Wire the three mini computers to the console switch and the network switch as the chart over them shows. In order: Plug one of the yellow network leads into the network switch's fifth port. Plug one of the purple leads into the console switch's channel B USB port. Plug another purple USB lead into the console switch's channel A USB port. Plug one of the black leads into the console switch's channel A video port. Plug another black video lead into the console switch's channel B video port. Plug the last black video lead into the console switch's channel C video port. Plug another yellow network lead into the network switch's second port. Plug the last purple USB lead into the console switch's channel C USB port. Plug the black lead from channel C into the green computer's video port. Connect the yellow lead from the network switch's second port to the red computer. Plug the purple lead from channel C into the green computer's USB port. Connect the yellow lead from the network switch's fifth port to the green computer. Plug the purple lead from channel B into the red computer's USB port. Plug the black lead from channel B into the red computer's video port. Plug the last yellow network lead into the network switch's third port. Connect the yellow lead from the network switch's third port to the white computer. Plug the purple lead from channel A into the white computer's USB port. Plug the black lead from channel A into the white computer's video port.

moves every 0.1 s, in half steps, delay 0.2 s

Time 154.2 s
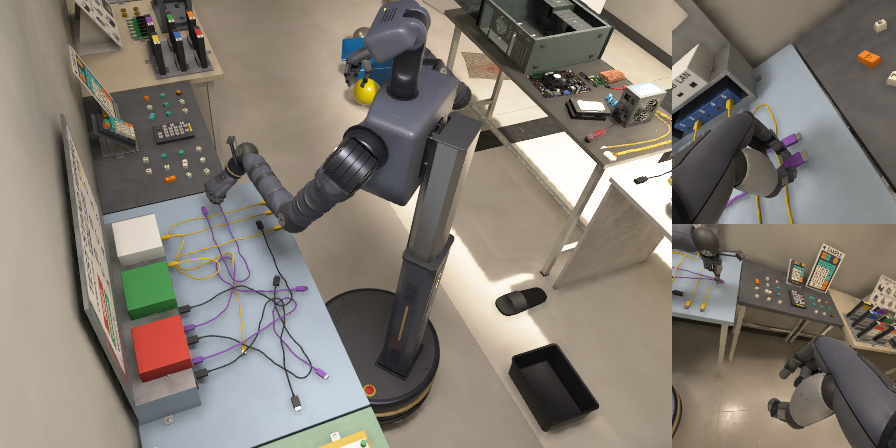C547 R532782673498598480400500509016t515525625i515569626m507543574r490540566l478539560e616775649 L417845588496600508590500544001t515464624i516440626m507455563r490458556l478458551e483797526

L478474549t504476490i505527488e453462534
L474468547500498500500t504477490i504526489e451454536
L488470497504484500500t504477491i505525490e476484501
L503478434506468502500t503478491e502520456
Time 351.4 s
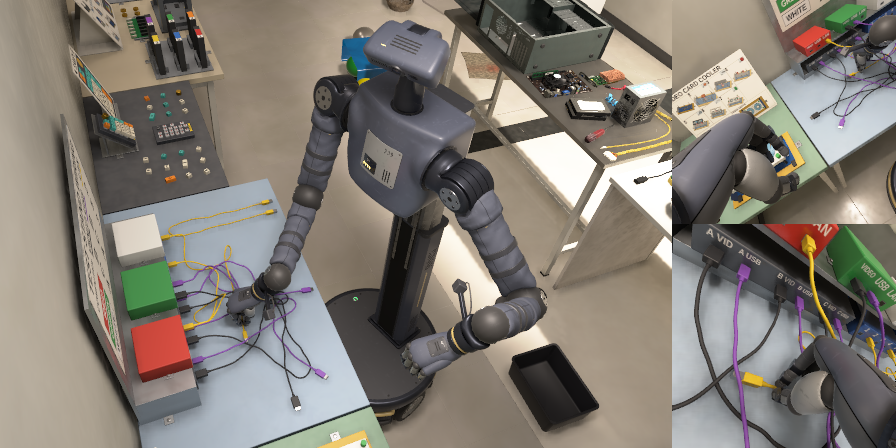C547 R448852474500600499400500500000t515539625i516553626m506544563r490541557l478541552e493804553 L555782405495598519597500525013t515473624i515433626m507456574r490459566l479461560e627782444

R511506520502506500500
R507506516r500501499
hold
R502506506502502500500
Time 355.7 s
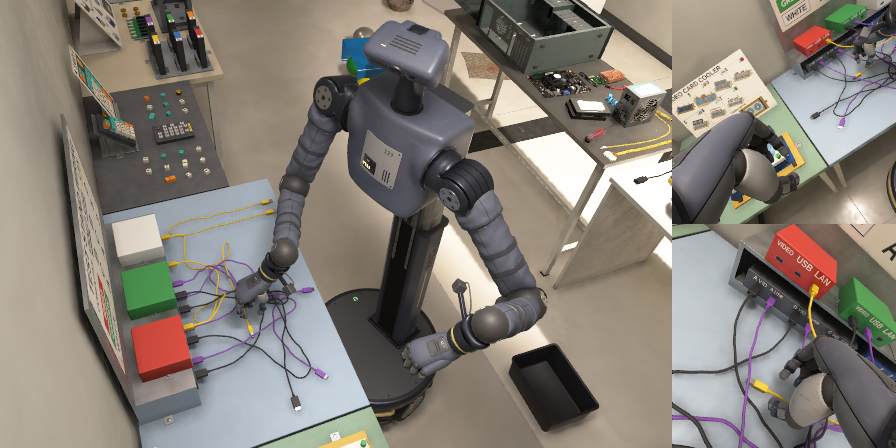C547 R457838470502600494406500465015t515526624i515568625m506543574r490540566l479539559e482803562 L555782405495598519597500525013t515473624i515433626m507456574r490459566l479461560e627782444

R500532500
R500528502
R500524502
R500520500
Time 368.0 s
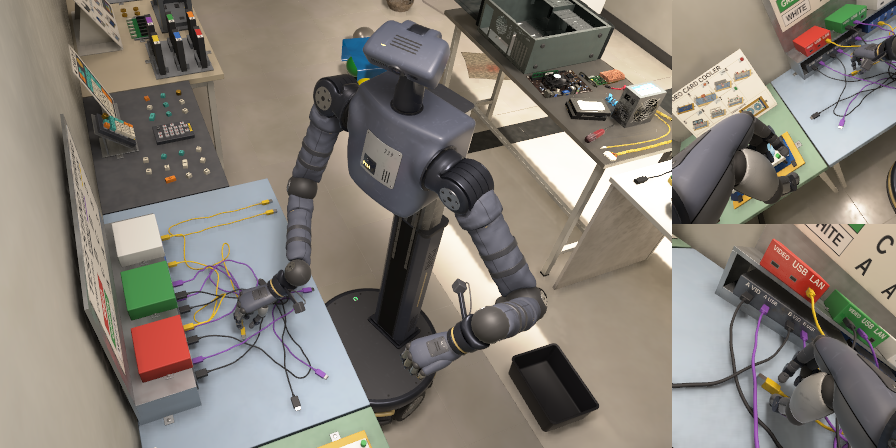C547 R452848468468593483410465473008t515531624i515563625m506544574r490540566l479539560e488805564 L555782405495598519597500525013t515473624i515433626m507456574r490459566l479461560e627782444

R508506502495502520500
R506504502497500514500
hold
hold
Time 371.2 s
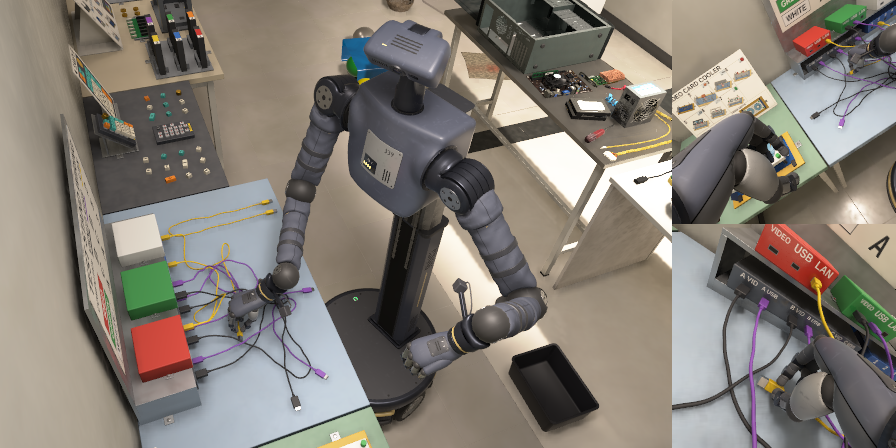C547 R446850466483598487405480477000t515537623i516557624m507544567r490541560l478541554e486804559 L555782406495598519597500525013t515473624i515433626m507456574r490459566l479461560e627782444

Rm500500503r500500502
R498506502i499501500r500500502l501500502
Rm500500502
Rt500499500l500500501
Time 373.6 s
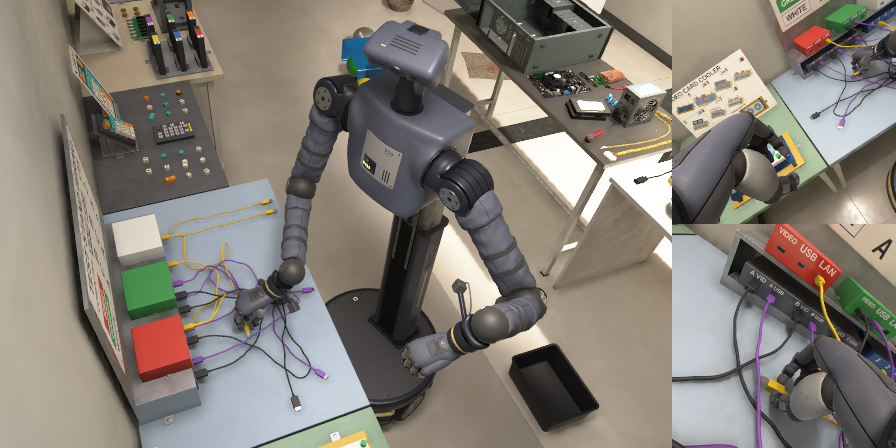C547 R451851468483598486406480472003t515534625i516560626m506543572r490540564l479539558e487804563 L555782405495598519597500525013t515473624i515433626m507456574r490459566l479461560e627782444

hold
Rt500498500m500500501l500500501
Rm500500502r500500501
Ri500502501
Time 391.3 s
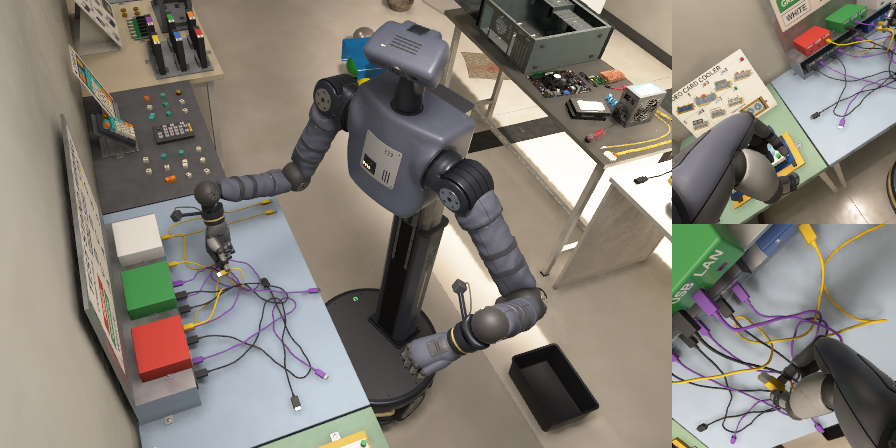C547 R435824500546538420472592527000t516536624i516558626m506545563r490543556l478542551e484804576 L555782405495598519597500525013t515473624i515433626m507456574r490459566l479461560e627782444

R479502533466534489500e544504538
R471508521472528491500e525500527
R460512508480522495500e504500508
R460512498488512499500t501516494
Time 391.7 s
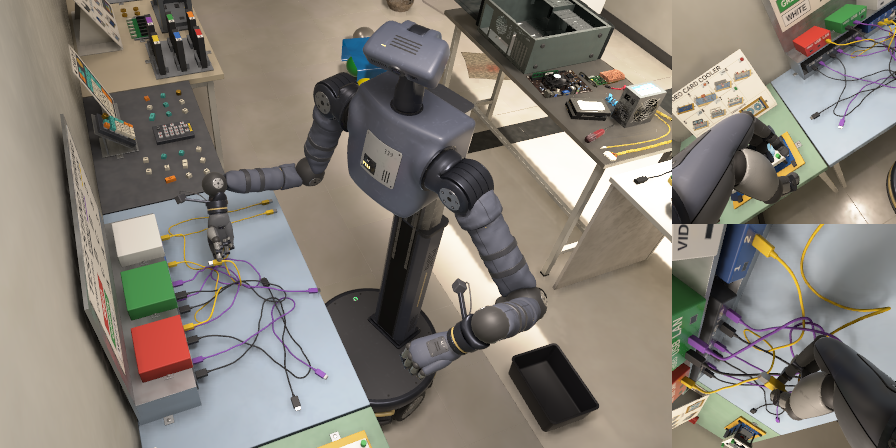C547 R429823507524508403488599506000t516537624i516558626m506545563r490543556l478542551e494806585 L555782405495598519597500525013t515473624i515433626m507456574r490459566l479461560e627782444

R470510493
R484506495
R496502498
hold
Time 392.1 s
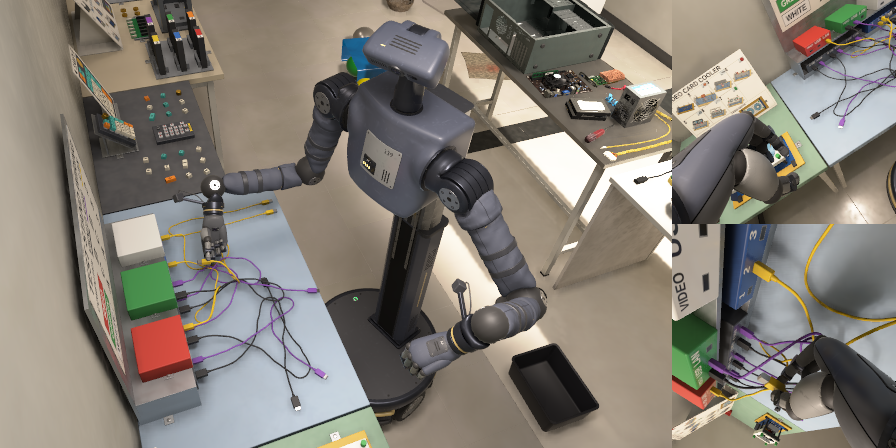C547 R421825507514498401490599496000t515536624i516558626m506545563r490543556l478542551e493806584 L555783405495598519597500525013t515473624i515433626m507456574r490459566l479461560e627782444

hold
hold
hold
hold
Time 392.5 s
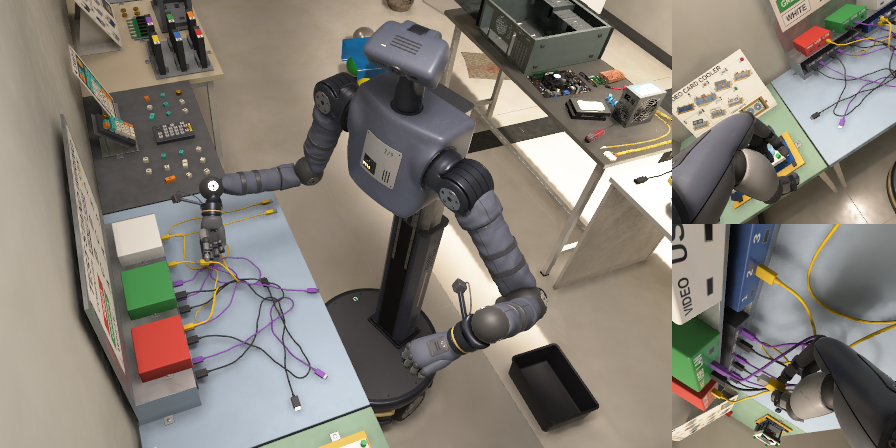C547 R421825507514498401490599496000t515536624i516557626m506545563r490543556l478542551e493806584 L555782405495598519597500525013t515473624i515433626m507456574r490459566l479461560e627782444

hold
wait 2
R484498489506502496500
R467498477512502493500
R455496468514500493500
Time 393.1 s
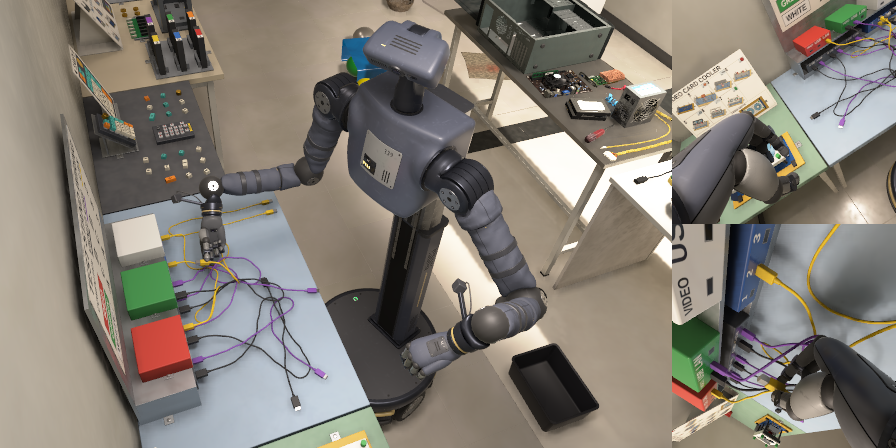C547 R419825507513499401491600498000t515536624i516557626m506545563r490543556l478542551e491805583 L555782406495598519597500525013t515473624i515433626m507456574r490459566l479461560e627782444

R451496466514500493500
R453496470512502495500
R463498478508502496500
R475500487t504517494
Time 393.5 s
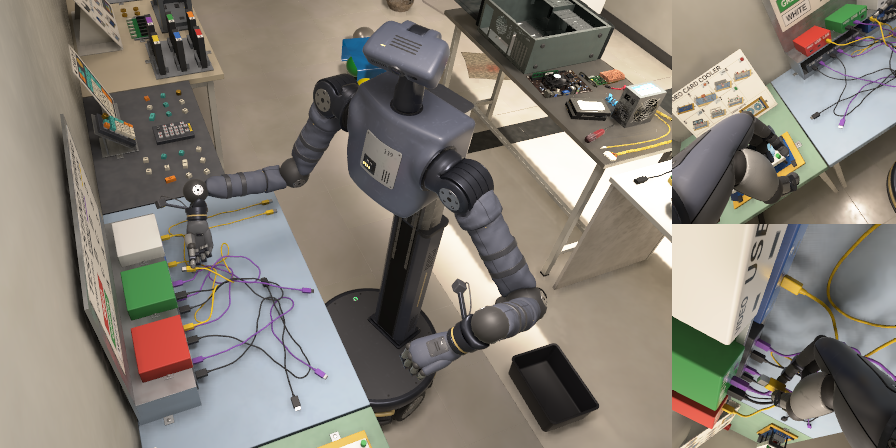C547 R409825500513508401496600507000t514536624i516557626m506545563r490543556l478542551e479802577 L555782405495598519597500525013t515473624i515433626m507456574r490459566l479461560e627782444

R484500493502500500500
R490500496
R496498498
hold
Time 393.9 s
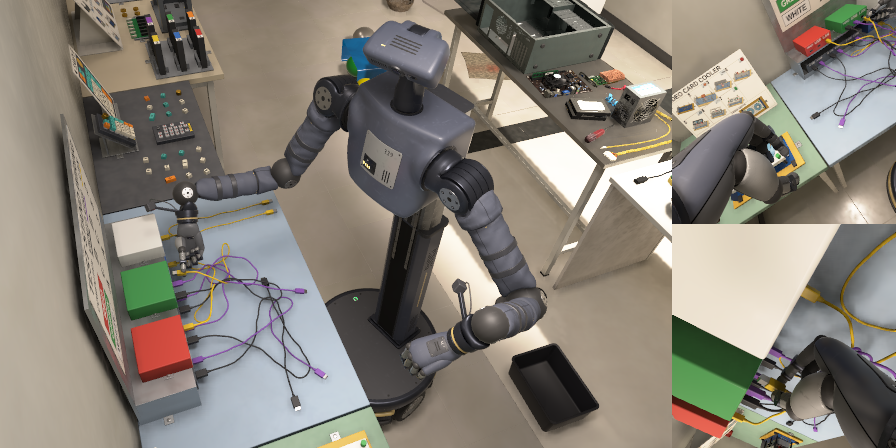C547 R405825498513510401497600509000t515536624i516557626m506545563r490543556l478542551e474800575 L555782405495598519597500525013t515473624i515433626m507456574r490459566l479461560e627782444

hold
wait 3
R498500500
R494500498
R492500498
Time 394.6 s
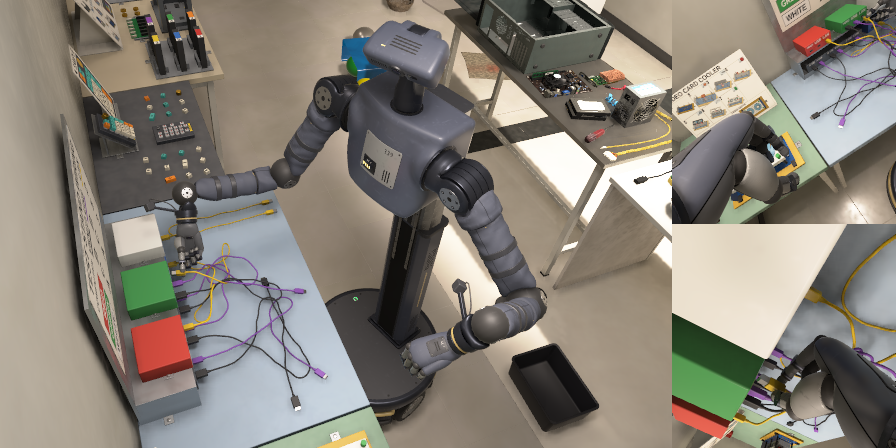C547 R405825498513510401497599509000t515536624i516557626m506545563r490543556l478542551e474800574 L555782405495598519597500525013t515473624i515433626m507456574r490459566l479461560e627782444

R494500498
R494500498
R494500498
R494500498
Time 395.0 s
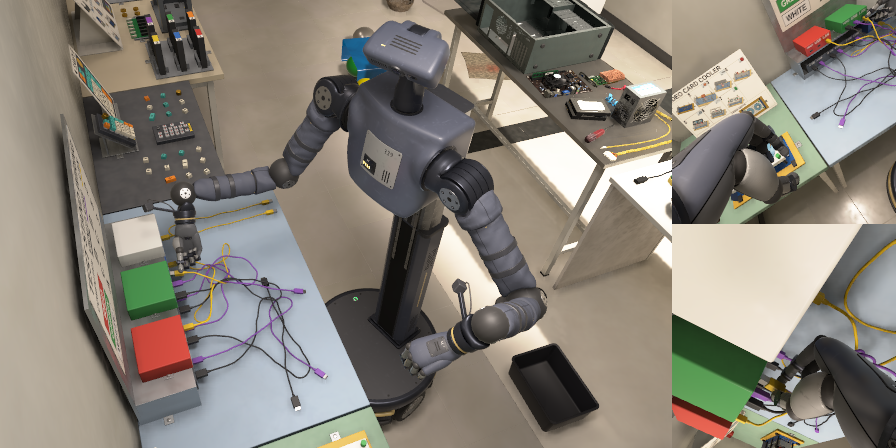C547 R404825497513510401497600509000t515536624i516557626m506545563r490543556l478542551e473800574 L555782405495598519597500525013t515473624i515433626m507456574r490459566l479461560e627782444

R494500498
R494498498
hold
hold
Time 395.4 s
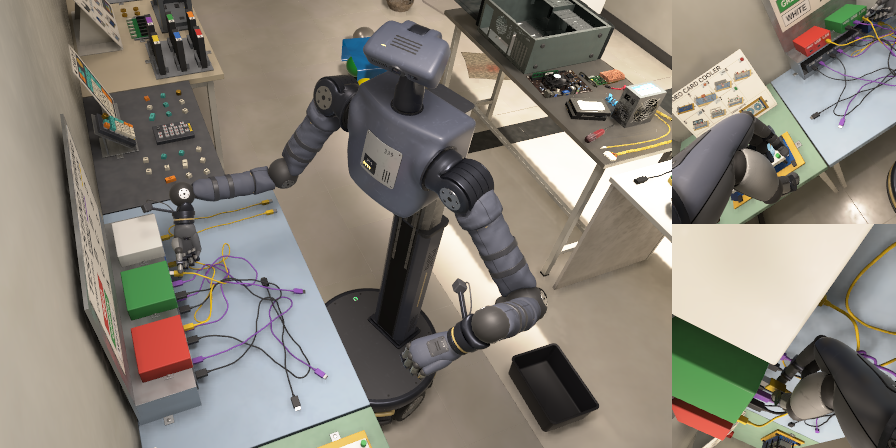C547 R403825497513510401497599510000t514536624i516558626m506545563r490543556l478542551e473799573 L555782405495598519597500525013t515473624i515433626m507456574r490459566l479461560e627782444

R494498500500498498500t506521492i504479491
R492496500502494496500t507530486i506469485m500500501
R492496502502492496500t508534484i507466482
R490496502502494496500
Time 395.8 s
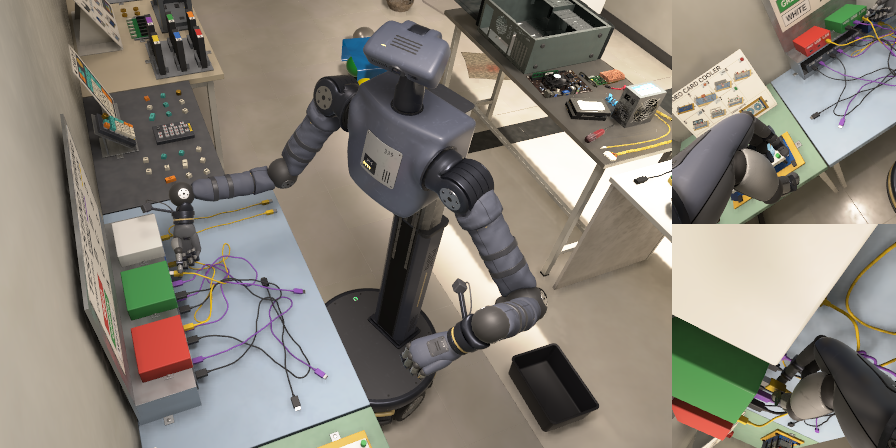C547 R403825497515510402498599510000t514537624i516558626m506545563r490543556l478542551e471798573 L555782406495598519597500525013t515473624i515433626m507456574r490459566l479461560e627782444

R490496500500494496500t508533484
R488494501500494496500i507465481m500500499
R486494499
R484494497
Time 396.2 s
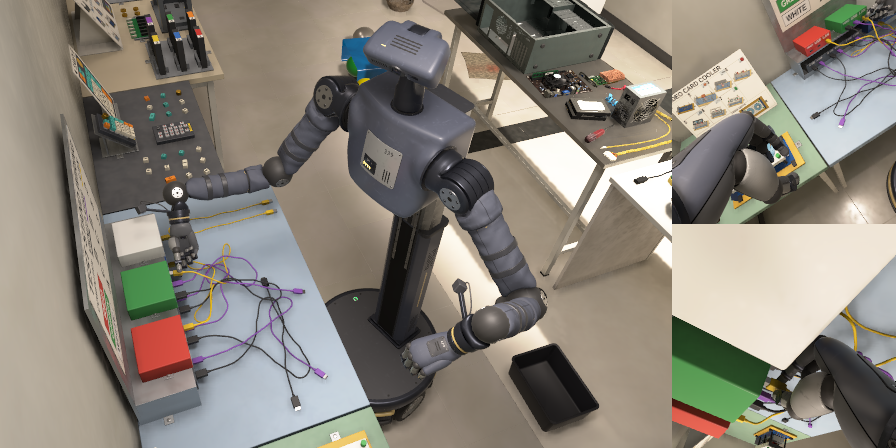C547 R403825497520510403501599511000t513538624i516558626m506545563r490543556l478542551e467796572 L555782406495598519597500525013t515473624i515433626m507456574r490459566l479461560e627782444

R486496497500500500500
R484494497
R480492495
R478492493
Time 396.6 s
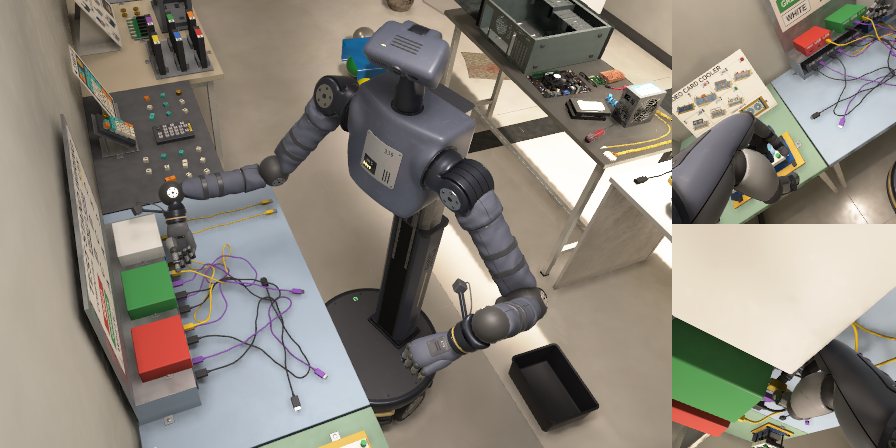C547 R402825497522511403502599511000t513538624i516558626m506545563r490543556l478542551e466795572 L555782406495598519597500525013t515473624i515433626m507456574r490459566l479461560e627782444

R476492493t511532484
R478492493t506531484
hold
R482494493
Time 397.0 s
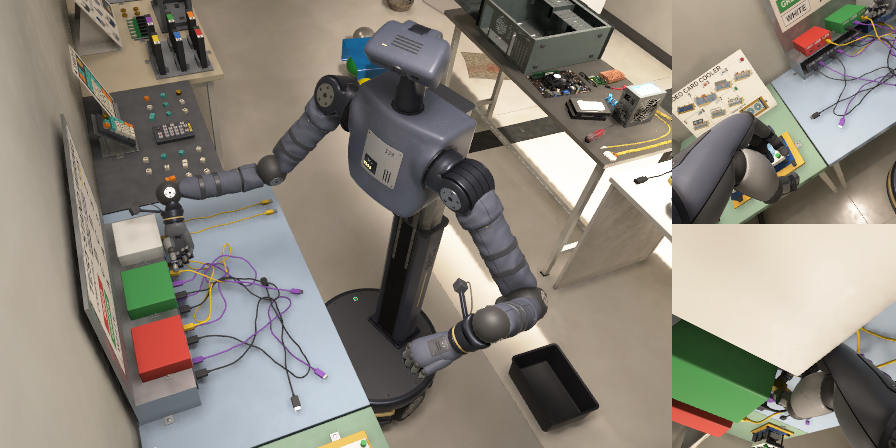C547 R400824497523511403502599512000t513538624i516558626m506545563r490543556l478542551e464794570 L555782406495598519597500525013t515473624i515433626m507456574r490459566l479461560e627782444

hold
hold
hold
hold
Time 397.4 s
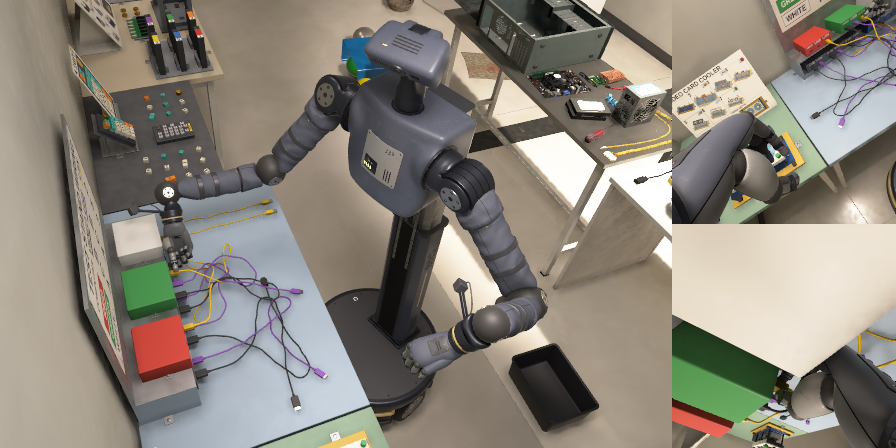C547 R400824497523511403503599512000t510540623i515559627m506545563r490543556l478542551e463794570 L555782406495598519597500525013t515473624i515433626m507456574r490459566l479461560e627782444

R492498496t507523490i506471487
R498500498t502508497i502490497
R498500498t500499500i500501500
R498500498t499499500i500502500
R500500498t500498500i500503500
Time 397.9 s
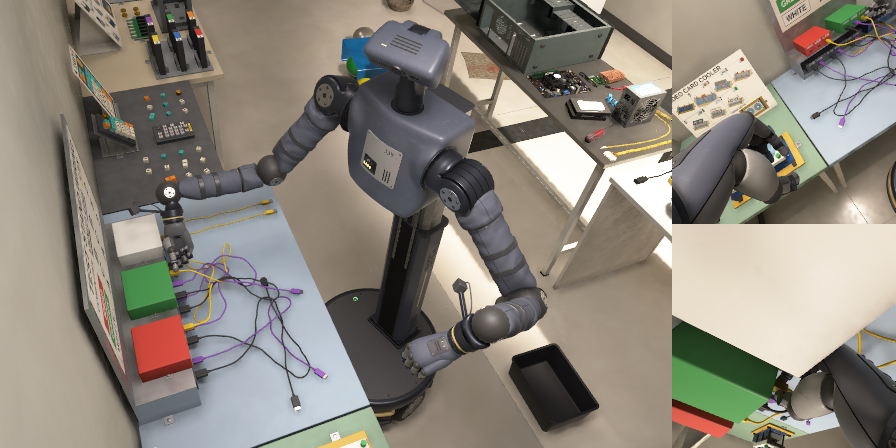C547 R400824497522511403502599511000t510538623i515560627m506545563r490543556l478542551e464794571 L555782405495598519597500525013t515473624i515433626m507456574r490459566l479461560e627782444

R502500500t500497500i499504500
R502500508t503490500i499507499m500499505r500498503l500499504
R503498518500498500500t504491501i499504499l500499503
R509488530506492502500t504494501i500502499m500499508r500498507l501498506
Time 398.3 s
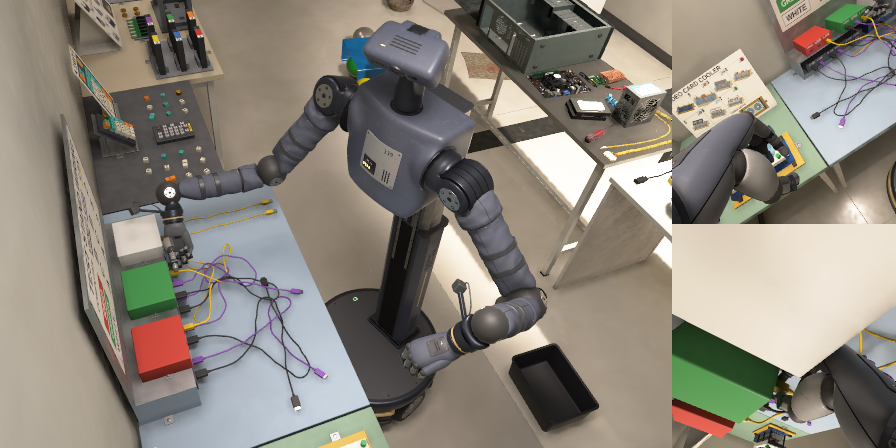C547 R400824497521510403502599511004t510535623i515564627m506545563r490543556l478542551e464794571 L555782405495598519597500525013t515473624i515433626m507456574r490459566l479461560e627782444

R516476541510484504500r500500504l501499503
R524460547516474505500i500499500m500501504r500500503l500500503
R528450549522464509500m500500502r500500502l500500502
R524450545527454515500m500500502r500500502l501499502e458462540
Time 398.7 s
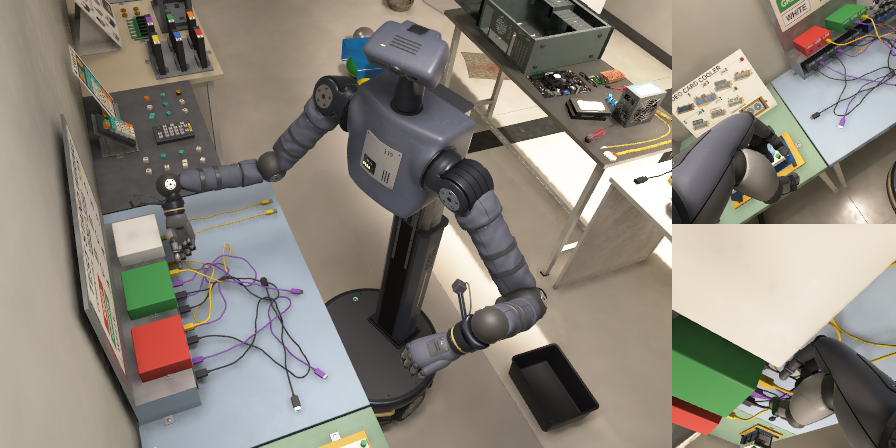C547 R403820506532518407497598518013t514527624i515567626m506543571r490541562l478540557e463794577 L555782405495598519597500525013t515473624i515433626m507456574r490459566l479461560e627782444

R518456541527446521500m500500502r500500502l501499502e442444550
R514464537523444523500t501500500m500500502r500500502e438432555
R512468536521444525500e446430550
R514470535517444527500r500499501e459444536
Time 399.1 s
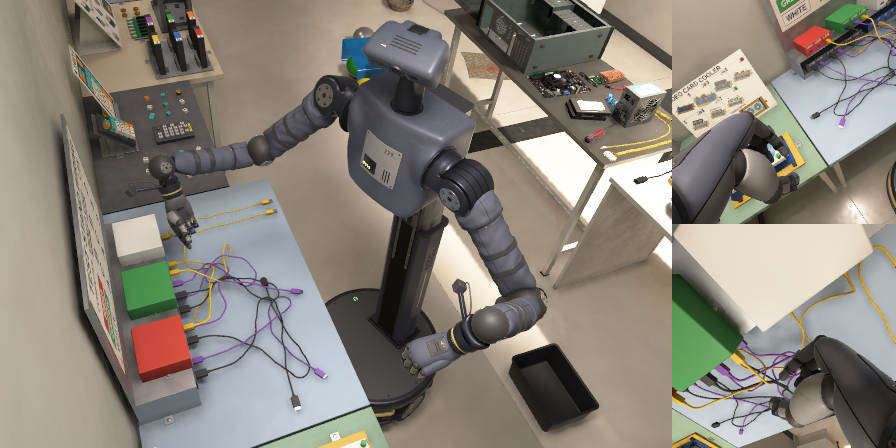C547 R409811515558541429474591532013t514527625i515566626m506543573r490541565l479539559e453783588 L555782405495598519597500525013t515473624i515433626m507456574r490459566l479461560e627782444

R513470533515444527500
R515470531511446530500
R515468531509446532500
R517470533505446532500
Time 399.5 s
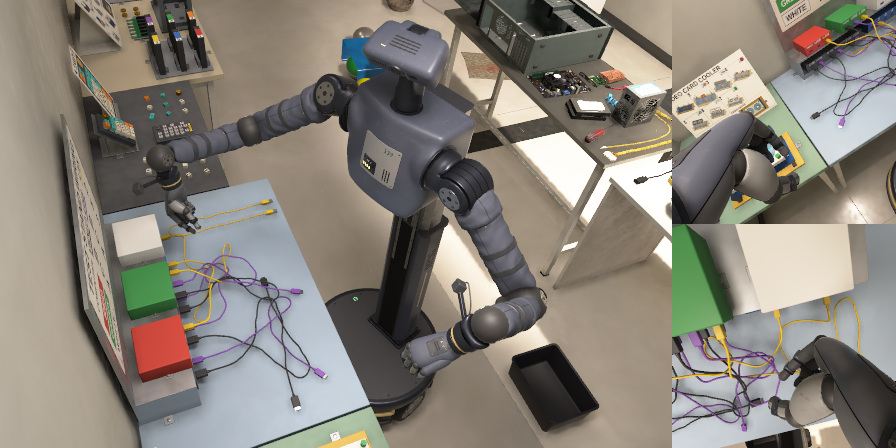C547 R412806523569559459447581527013t515527625i515566626m506543574r490540566l479539559e447775593 L555782406495598519597500525013t515473624i515433626m507456574r490459566l479461560e627782444

R517470533501448530500
R519472533497448530500
R519472533495448532500
R520472535493448530500
